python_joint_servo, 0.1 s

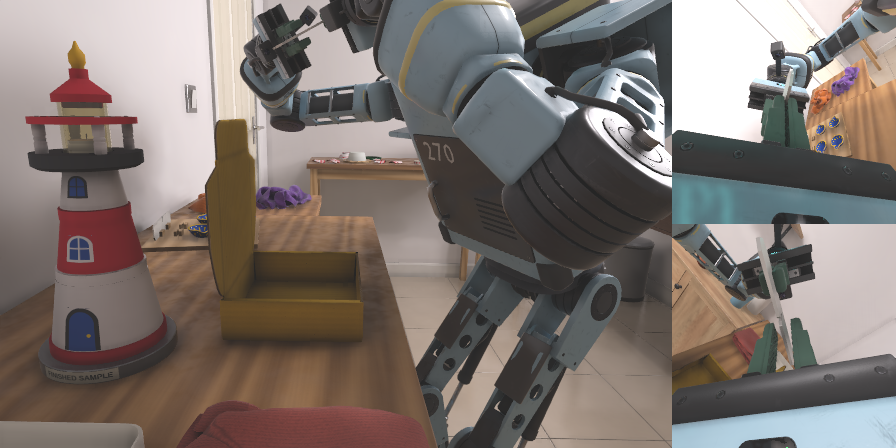R joints 103 52 -59 125 137 -28 80, 403 -27 403, 0 100 0, 49 0 87, 17. L joints 91 38 -39 131 104 -39 114, 361 1 427, -1 -100 0, -49 0 -87, 2. Torso joints 413. Base. Camera 624 684 287, -36 -90 -25, -93 37 1
right.servo_j([1.800, 0.902, -1.038, 2.176, 2.399, -0.485, 1.403])
right.gripper.move(0.017)
left.servo_j([1.589, 0.671, -0.679, 2.289, 1.812, -0.674, 1.997])
left.gripper.move(0.002)
torso.move(0.413)
base.move(0.000, 0.000, 0.000)

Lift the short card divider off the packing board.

right.gripper.move(0.044)
left.servo_j([1.588, 0.670, -0.679, 2.289, 1.813, -0.675, 1.996])
left.gripper.move(0.000)
